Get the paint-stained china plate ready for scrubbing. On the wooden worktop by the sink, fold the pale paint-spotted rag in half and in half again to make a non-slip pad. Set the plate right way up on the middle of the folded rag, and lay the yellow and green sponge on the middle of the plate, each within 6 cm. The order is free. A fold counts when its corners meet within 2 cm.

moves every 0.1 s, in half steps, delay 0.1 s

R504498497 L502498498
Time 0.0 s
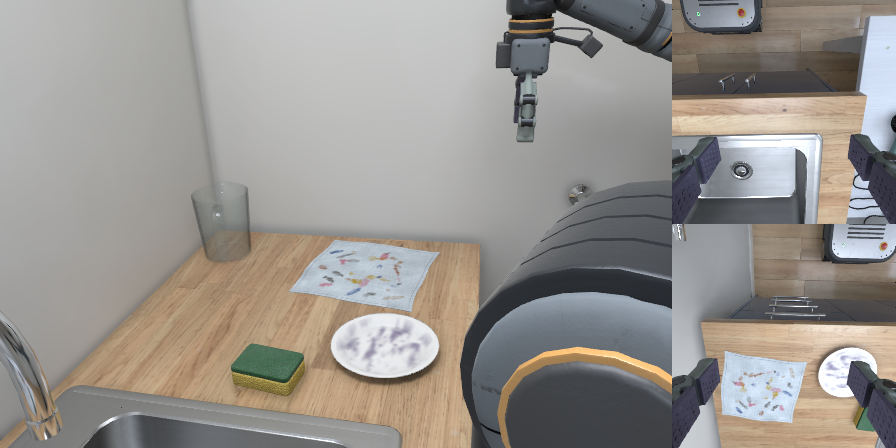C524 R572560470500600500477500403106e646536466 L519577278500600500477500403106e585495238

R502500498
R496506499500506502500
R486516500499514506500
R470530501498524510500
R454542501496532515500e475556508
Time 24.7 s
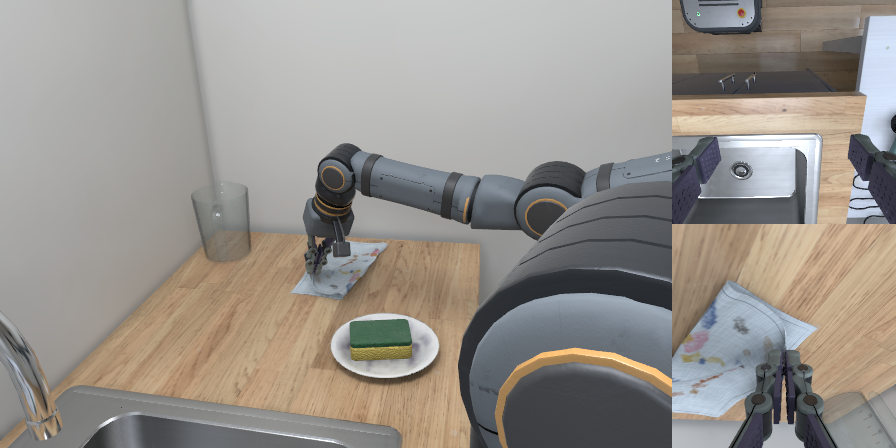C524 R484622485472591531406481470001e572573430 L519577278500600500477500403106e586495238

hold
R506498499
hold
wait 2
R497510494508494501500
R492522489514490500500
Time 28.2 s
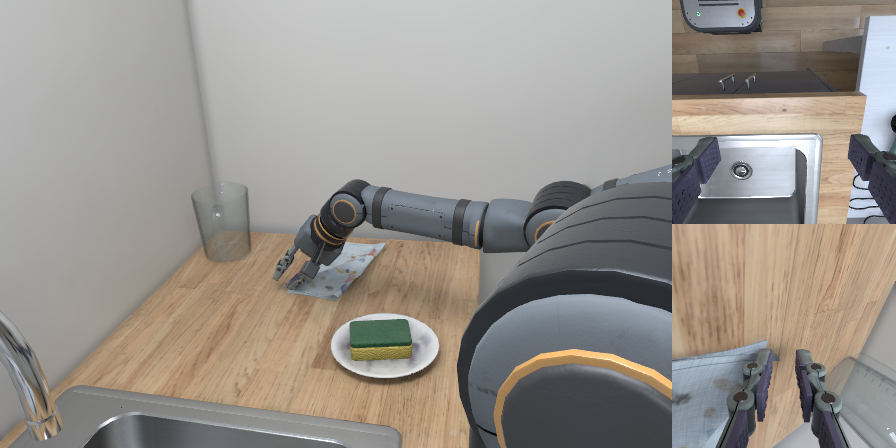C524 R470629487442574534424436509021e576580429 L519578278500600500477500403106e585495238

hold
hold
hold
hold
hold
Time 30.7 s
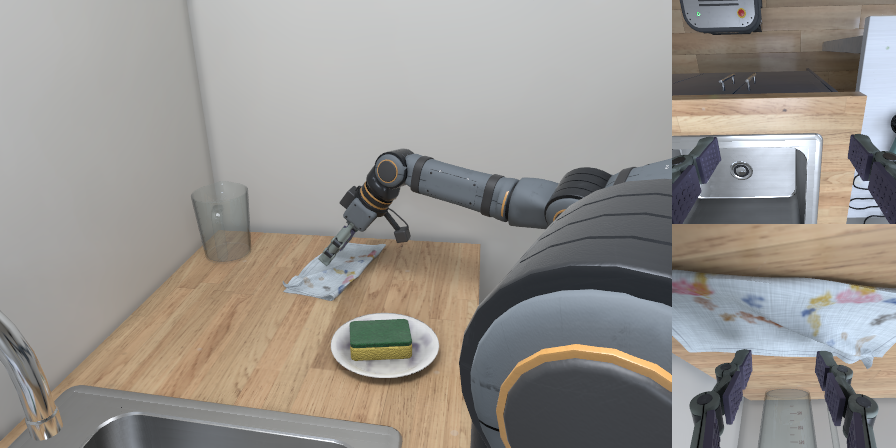C524 R493626507446580524460500408058e589581444 L519577278500600500477500403106e585495238

hold
R493502481497500496539
R485508466497500494500
R479516457497500492500
R484522462497500492500
R490524475
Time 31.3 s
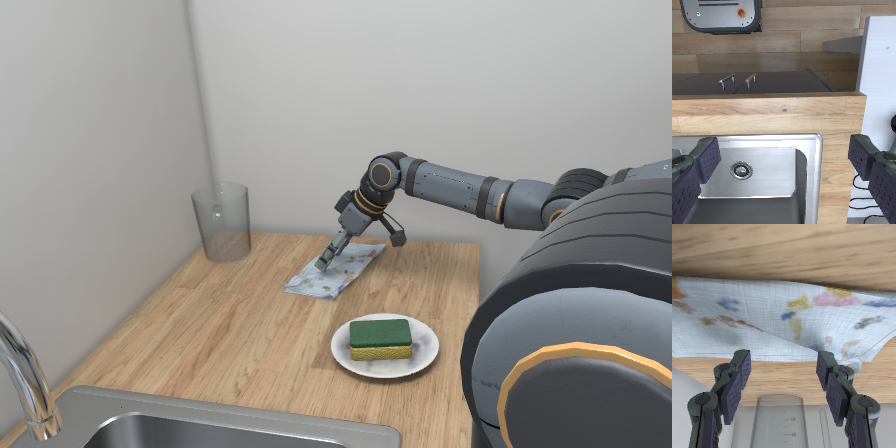C524 R490628502449583523460500409069e585580440 L519577278500600500477500403106e585495238

R498524488
R503520495
R504514497
hold
hold
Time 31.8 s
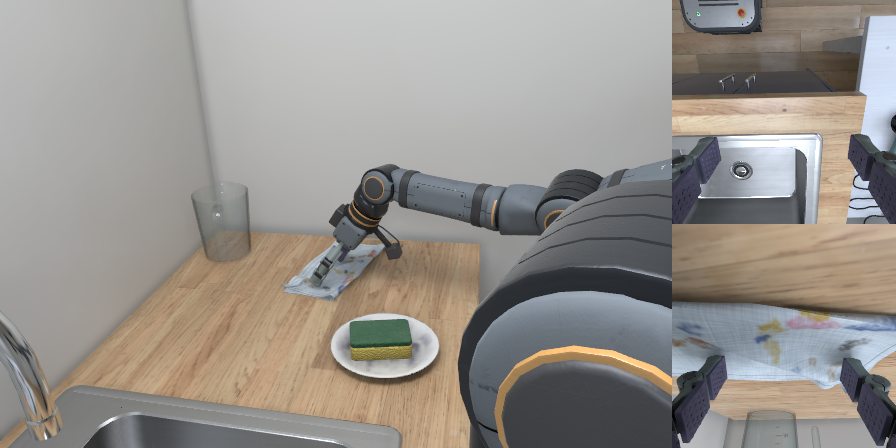C524 R489633500450584522460500408097e583580439 L519577278500600500477500403106e585495238

hold
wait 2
R504498499
R502500500
hold
R502500500
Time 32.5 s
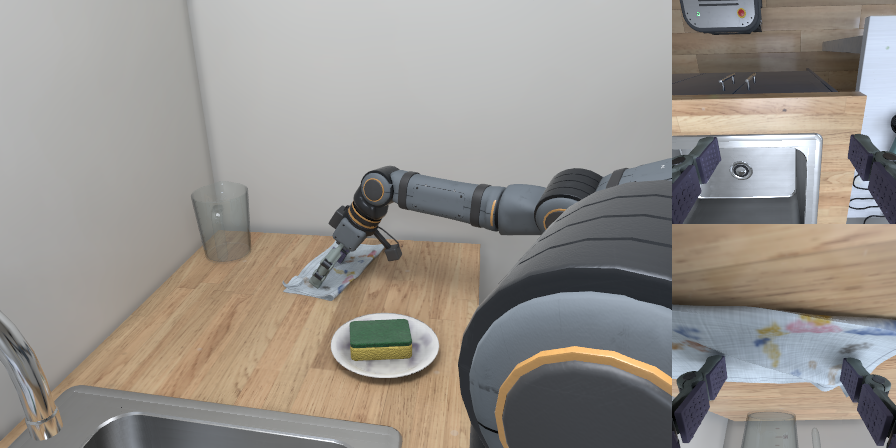C524 R489634500450584522460500408097e583580439 L519577278500600500477500403106e585495238

R502502500
hold
R506502497
R514502496
R523504494
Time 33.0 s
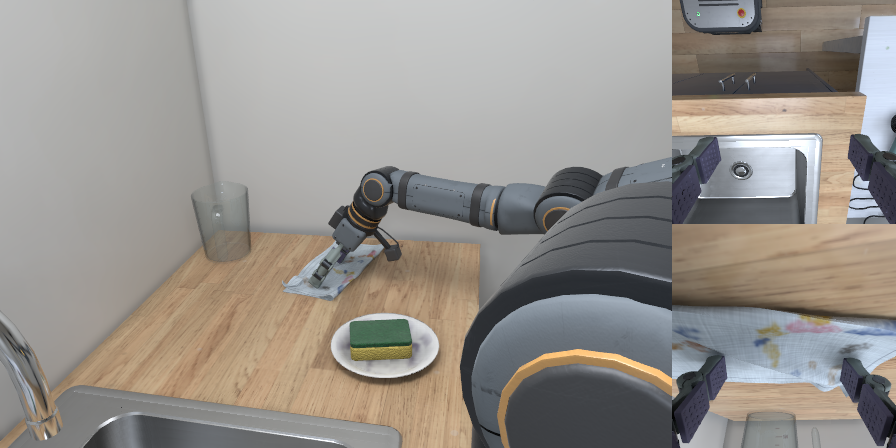C524 R489634500450583522460500408097e584580439 L519578278500600500477500403106e585495238

R533508493
R545512491
R555516489
R561520488
R563526488
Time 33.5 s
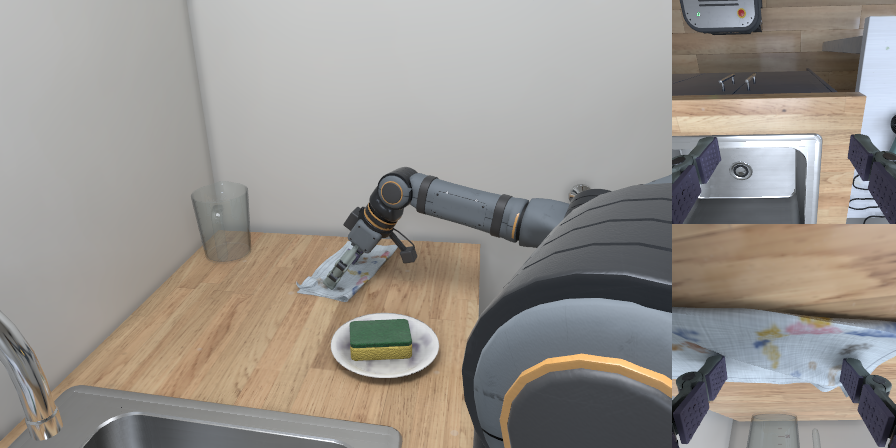C524 R498634498449583523460500409098e596591441 L519577278500600500477500403106e585495238

R565530488
R565534490
R561536490
R555538491
R545536493
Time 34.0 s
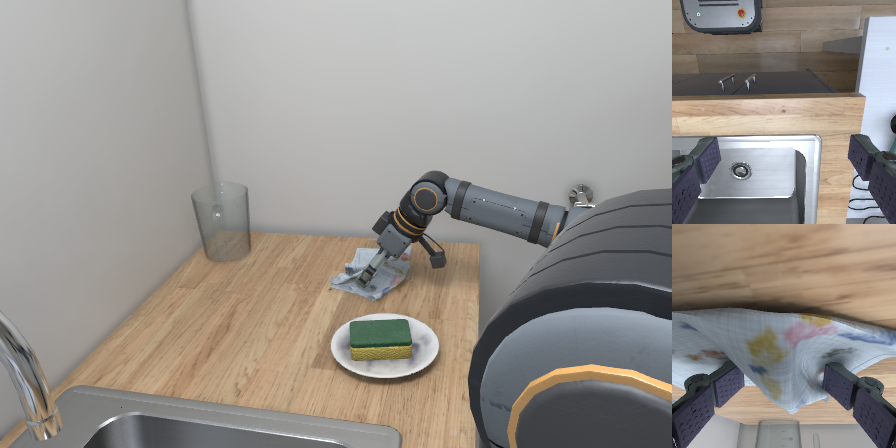C524 R511636495449583523460500408092e612597445 L519578278500600500477500403106e585495238

R534530497
R522522499
hold
hold
hold
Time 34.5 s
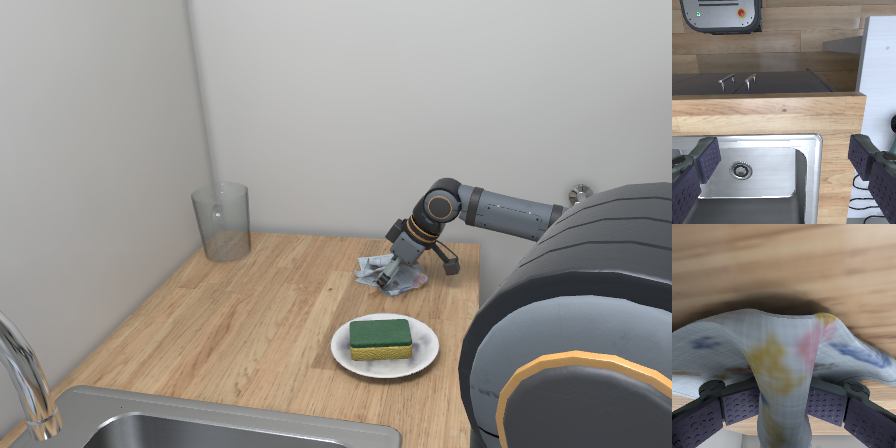C524 R515639494450584522460500408085e617597446 L519577278500600500477500403106e585495238

R504500499
R506500499
R506500497
R508500497
R508498497
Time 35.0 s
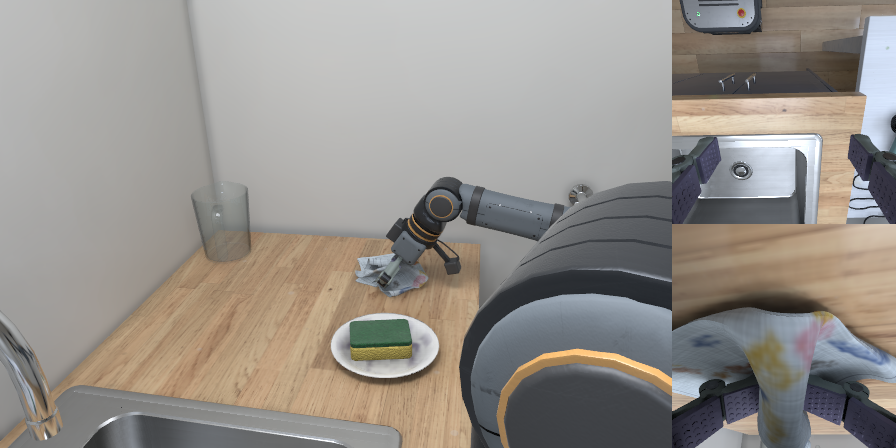C524 R516639494450584522460500408086e617597446 L519577278500600500477500403106e585495238

hold
R506498499
R506496499
R506496499
R506496497
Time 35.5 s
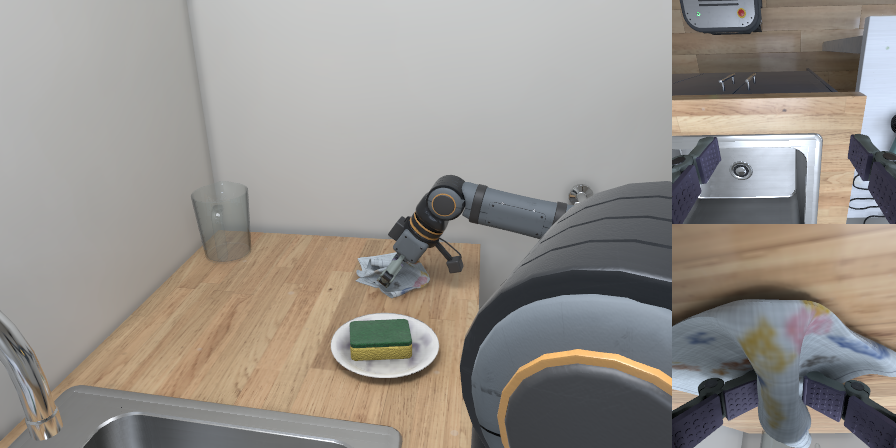C524 R516638494450584522460500409087e619597447 L519577278500600500477500403106e585495238

R506496497
R506496497
R506496497
R506496497
hold
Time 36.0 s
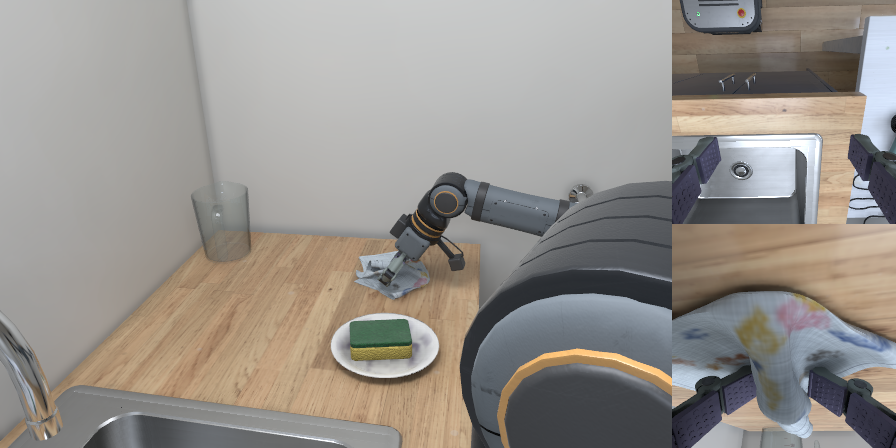C524 R517636493450584522460500408089e620596448 L519577278500600500477500403106e585495238

hold
hold
R504500499
hold
R506498499
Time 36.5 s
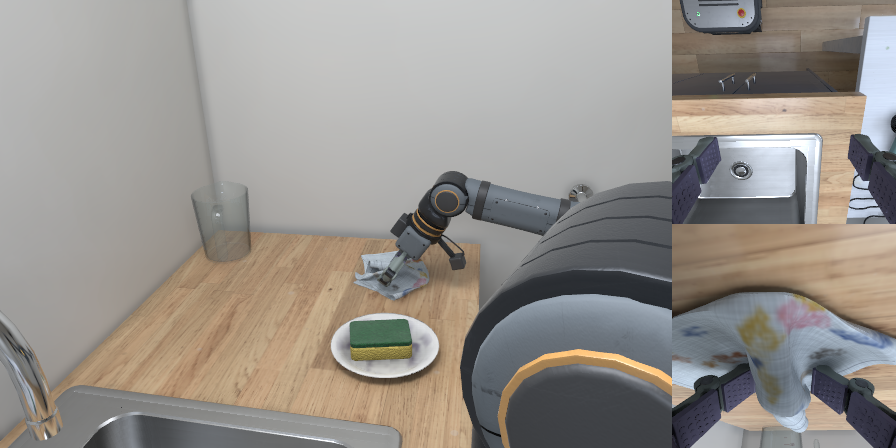C524 R517636493450584522460500408090e620596448 L519577278500600500477500403106e585495238

R506496499
R506496499
hold
R504498497
R504498497
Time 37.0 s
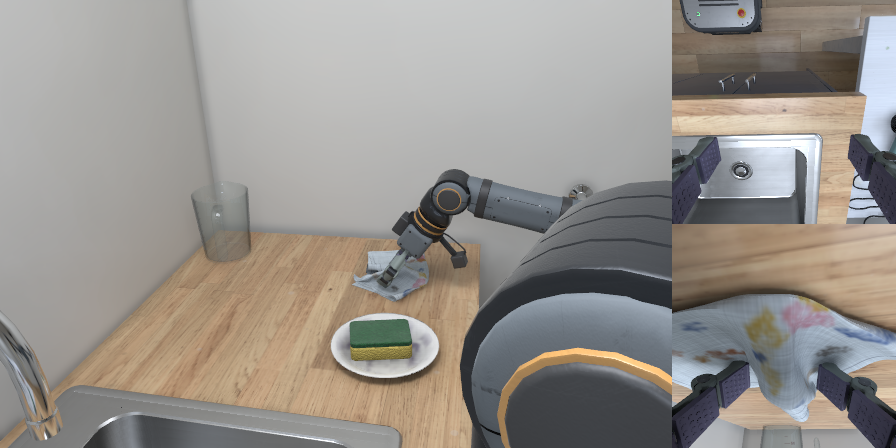C524 R518635493450584522460500408092e621596448 L519577278500600500477500403106e585495238

R504498497
R504498499
R504498499
R504498497
R504498497
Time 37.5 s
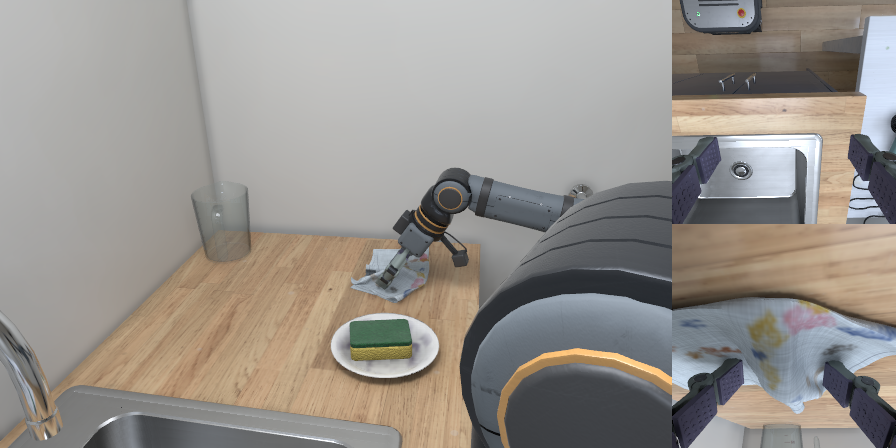C524 R519634493450584522460500408094e622596449 L519577278500600500477500403106e585495238

R504498497
hold
R504498499
hold
hold
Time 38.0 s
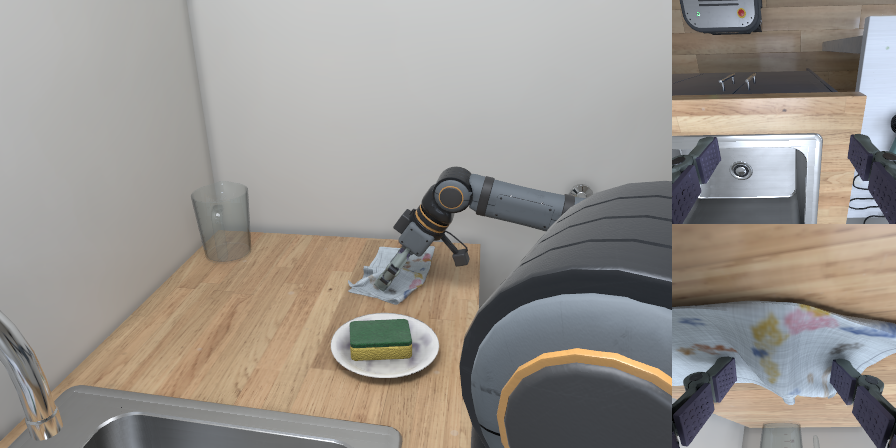C524 R519634493450584522460500408095e622595449 L519577278500600500477500403106e585495238

hold
hold
hold
hold
hold
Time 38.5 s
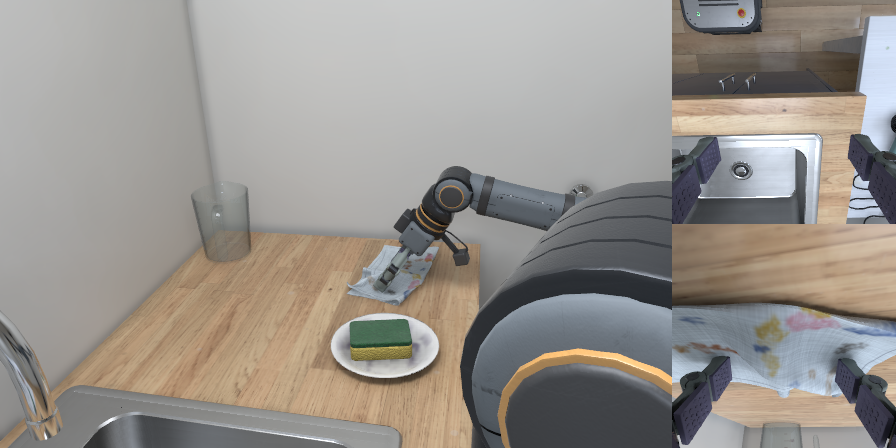C524 R519634493450584522460500408096e622595449 L519577278500600500477500403106e585495238

hold
R502502500500500500504
R502502500500500500509
R502504500
R500502500
hold
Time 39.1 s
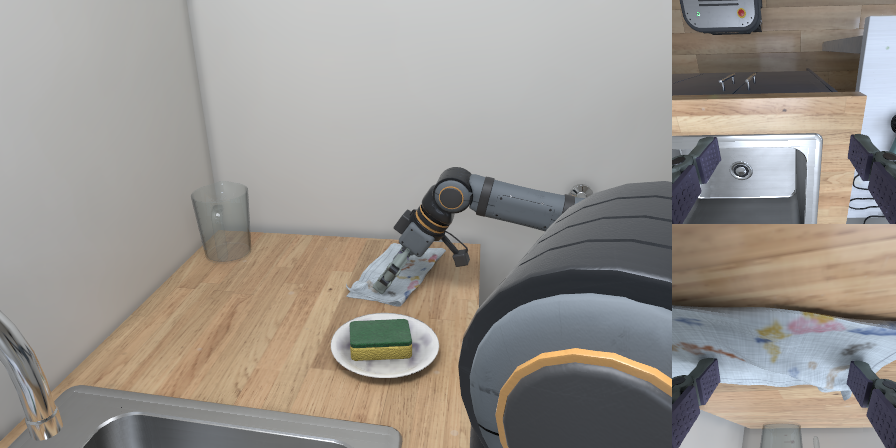C524 R519634493450584522460500408106e622595449 L519578278500600500477500403106e585495238

hold
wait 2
R502496498
R504496497
hold
hold
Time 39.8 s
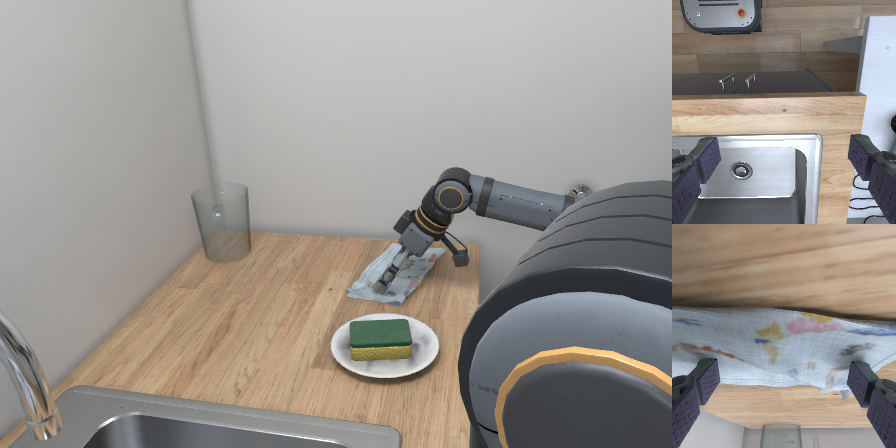C524 R519634493450584522460500408106e622595449 L519577278500600500477500403106e585495238

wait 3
R500498500
hold
hold
R502496498
hold
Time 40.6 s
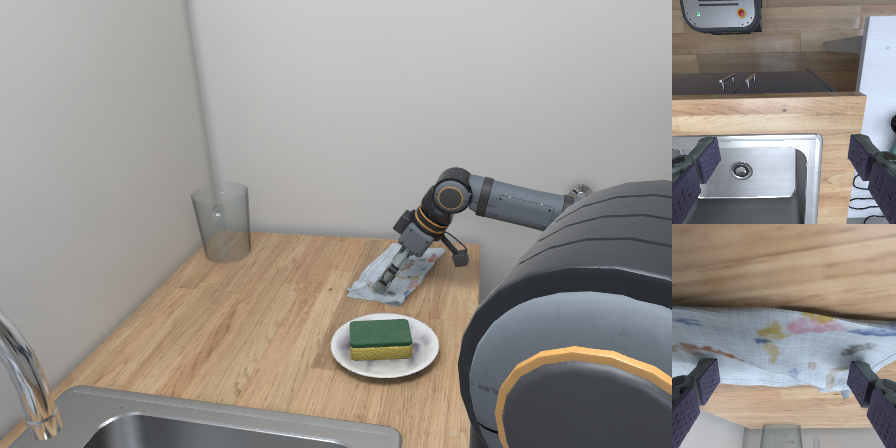C524 R519634493450584522460500408106e622595449 L519577278500600500477500403106e585495238

hold
R504480499500502500500
R504464497500504498460
R501452494495514497460
R494456489491526495460
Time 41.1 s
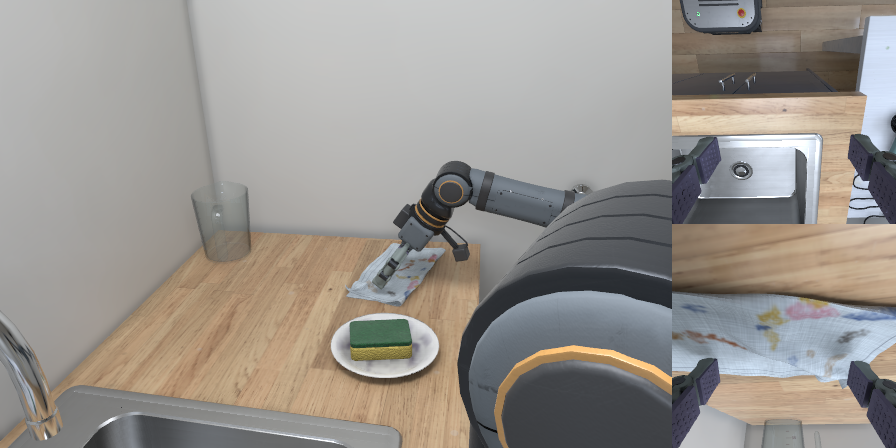C524 R519629492451584523457499410104e622594450 L519577278500600500477500403106e585495238

R484466486487542494460
R473478484482556491460
R465486481478566489460
R460490476478570489460
R455496473478570489472
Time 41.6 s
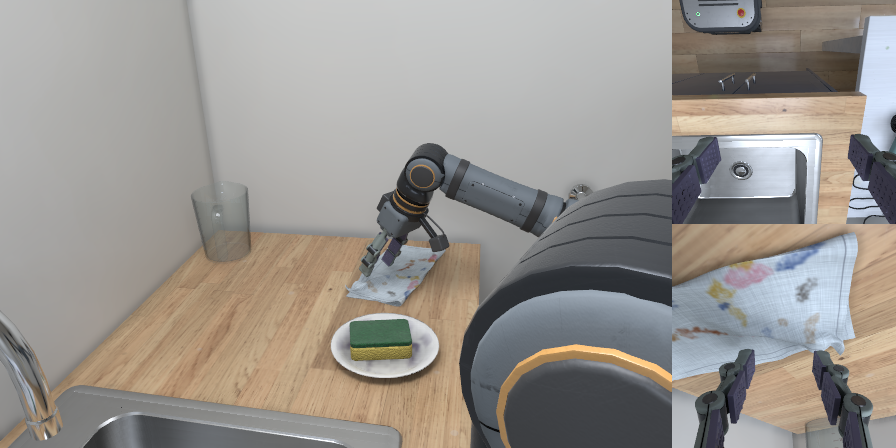C524 R512625489469591527422492438038e602595442 L519578278500600500477500403106e585495238

R451498471478568489500
R451500471480566489500
R455500471482560491500
R466500475487548492500
R477498483489532496500
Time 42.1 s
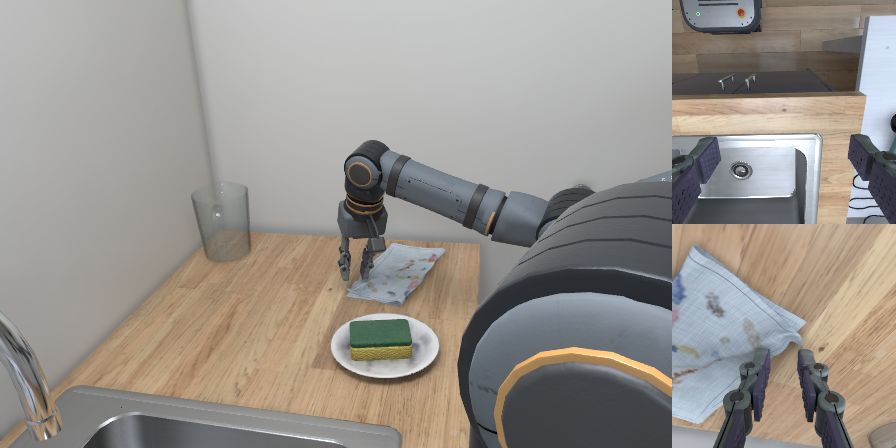C524 R501625483490597523401493484025e579582432 L519578278500600500477500403106e585495238

R491496491495516497500
R497496496498506500500
R502498500
hold
hold
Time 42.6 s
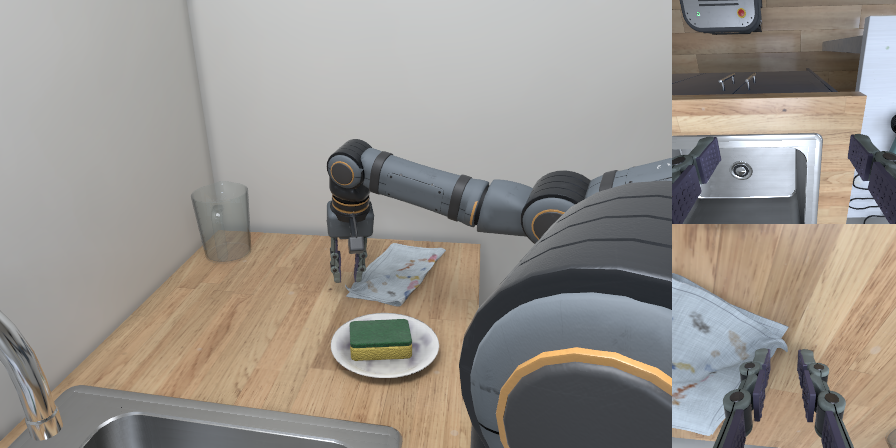C524 R500625482492597521401494492025e576578432 L519577278500600500477500403106e586495238

hold
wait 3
R504498501
hold
R504498499
hold
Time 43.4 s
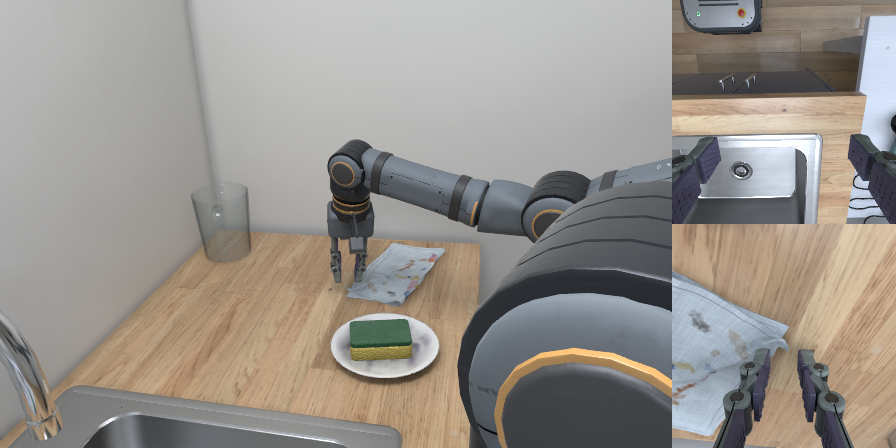C524 R500625482492597521401494492025e576578432 L519577278500600500477500403106e585495238

hold
R504508499
R504518499
R506526499
R504524499
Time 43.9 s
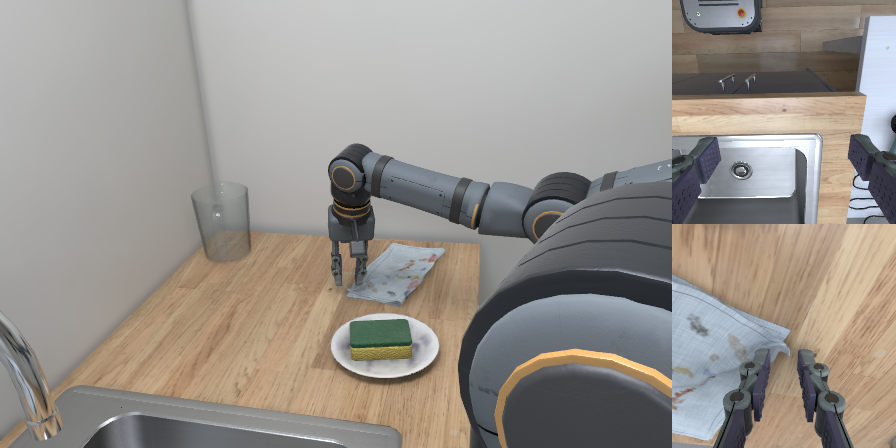C524 R500628482492597521401494492025e576578432 L519577278500600500477500403106e585495238

R504518499
R504512499
R504506499
hold
R504504499
